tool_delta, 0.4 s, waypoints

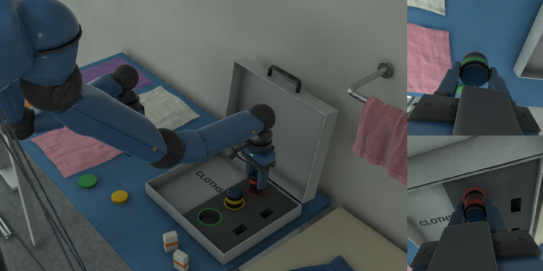R 157 1121 1242, 0 100 0, 59 0 -81, 39. L -219 1091 1394, 0 100 0, 59 0 -81, 55. Base. Camera 1198, 0 61 79, 100 0 0

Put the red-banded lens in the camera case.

R500500514500500500494 L500500499500500500494 B500500500
